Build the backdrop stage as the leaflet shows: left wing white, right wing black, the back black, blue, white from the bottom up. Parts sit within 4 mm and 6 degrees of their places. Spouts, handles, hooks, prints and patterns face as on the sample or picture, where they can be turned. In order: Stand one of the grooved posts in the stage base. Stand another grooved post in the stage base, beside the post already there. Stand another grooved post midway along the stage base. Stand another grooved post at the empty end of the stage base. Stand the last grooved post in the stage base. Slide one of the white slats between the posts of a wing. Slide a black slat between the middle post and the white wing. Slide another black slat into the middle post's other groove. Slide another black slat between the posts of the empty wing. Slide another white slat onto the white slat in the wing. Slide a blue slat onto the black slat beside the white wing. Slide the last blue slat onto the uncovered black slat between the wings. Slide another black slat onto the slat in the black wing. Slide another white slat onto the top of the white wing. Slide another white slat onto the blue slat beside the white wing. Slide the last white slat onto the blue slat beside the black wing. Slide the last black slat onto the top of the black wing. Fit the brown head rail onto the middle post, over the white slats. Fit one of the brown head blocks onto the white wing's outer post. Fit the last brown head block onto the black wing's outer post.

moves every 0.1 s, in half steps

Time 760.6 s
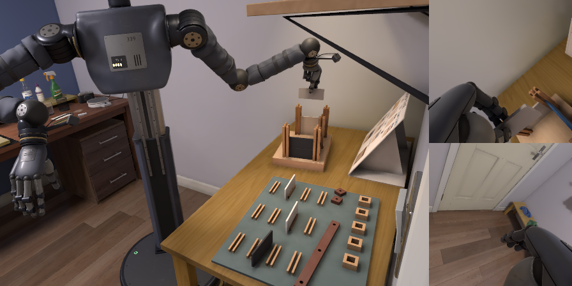C525 R384601411500600500512500401096t515488623i521606624m504606625r487607622l472604602e306543466 L603592577487599508448500415002t515463624i524446626m507445626r490459560l479459554e521574569

L529504566502474499500e527478501
L524522557
L522540552502496499500
L513546533
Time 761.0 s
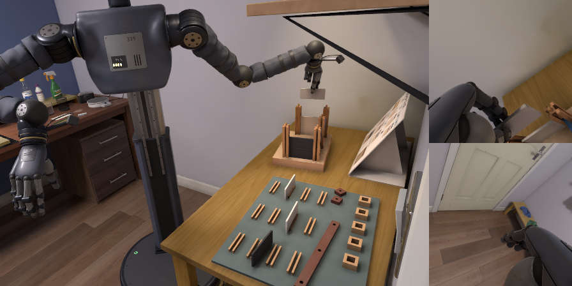C525 R384601411500600500512500401096t515488623i521606624m504606625r487607622l472604602e306543466 L608598589486599507456500410002t515463624i524446626m507445626r490459560l479459554e525570570

L506540513
L501524502
hold
hold
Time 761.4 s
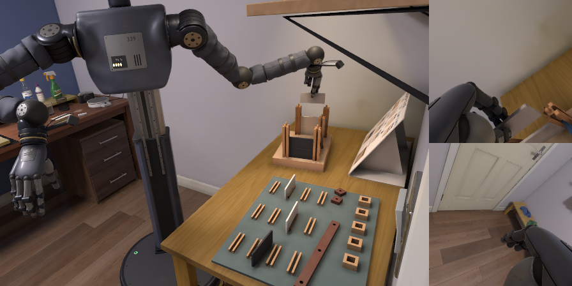C525 R384601411500600500512500401096t515488623i521606624m504606625r487607622l472604602e306543466 L608603590487599507456501410002t515463624i524446626m507445626r490459560l479459554e524572569

L500500500
L500502500
L502512499507500497500
L501524497513500494500
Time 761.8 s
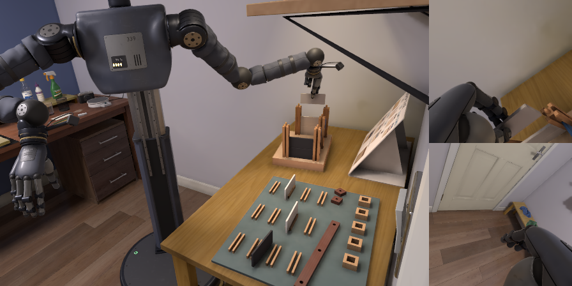C525 R384601411500600500512500401096t515488623i521606624m504606625r487607622l472604602e306543466 L608605590488599511456505410002t515463624i524446626m507445626r490459560l479459554e524572569

L501524497509500496500
L500520500504500498500
L500518500
L500516500
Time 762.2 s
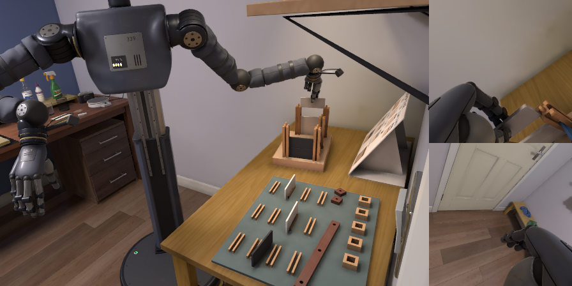C525 R384601411500600500512500401096t515488623i521606624m504606625r487607622l472604602e306543466 L609609590490599514456508411002t515463624i524446626m507445626r490459560l479459554e522574568

L500508500
hold
hold
L498516501
